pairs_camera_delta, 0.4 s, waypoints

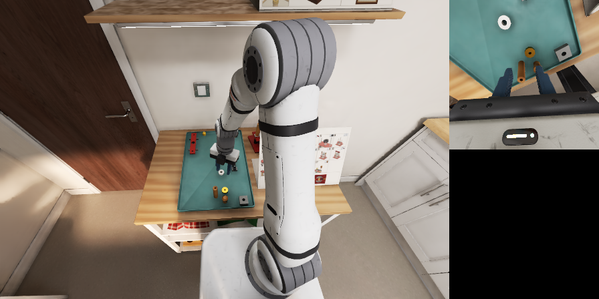R -5 90 741, -5 74 67, 92 30 -26, 40. Base. Head -2 50. Camera 1637, 0 -65 -76

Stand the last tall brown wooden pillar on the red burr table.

position x=-37 y=+66 z=-8 rotation rx=-1.8 ry=-7.2 rz=-6.9 | base forward=+0 left=+0 turn_left=+0.0
